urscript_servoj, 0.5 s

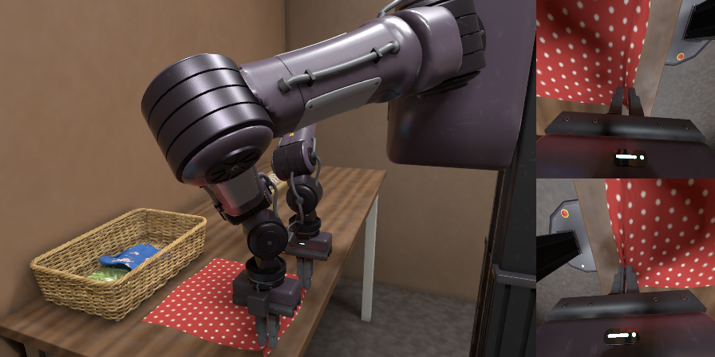R joints 76 5 -118 100 -63 -19 94, 297 16 13, 0 0 -100, 100 -1 0, 2. L joints 74 56 -118 118 -55 -27 56, 303 219 13, 0 0 -100, -100 1 0, 10. Torso joints 782. Base. Camera 66 754 489, 37 -88 -29, -92 -38 -3
servoj([1.3276, 0.0955, -2.0642, 1.7477, -1.0941, -0.3241, 1.6416]) # right
rq_move(249) # right
servoj([1.2834, 0.9707, -2.0596, 2.0560, -0.9662, -0.4681, 0.9709]) # left
rq_move(233) # left
set_torso([0.782])
set_base([0.000, 0.000, 0.0000])

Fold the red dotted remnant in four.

servoj([1.3404, 0.0841, -2.0813, 1.7367, -1.0821, -0.3126, 1.6422]) # right
rq_move(248) # right
servoj([1.3019, 0.9593, -2.0819, 2.0421, -0.9522, -0.4575, 0.9678]) # left
rq_move(254) # left
set_base([0.000, 0.000, 0.0002])
